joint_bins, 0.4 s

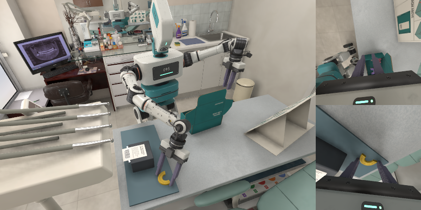R joints 94 15 -110 40 78 -83 -84, 680 -324 25, 17 -45 -87, 94 35 0, 71. L joints 122 52 -97 94 -64 104 -51, 439 268 217, -2 -9 -100, 99 -11 -1, 26. Torso joints 300. Base. Camera 1064 -528 742, -73 36 -58, 47 88 -4

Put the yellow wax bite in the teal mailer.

131 129 129 129 128 125 127 130 128 128 128 128 128 128 128 52 128 128 128 128
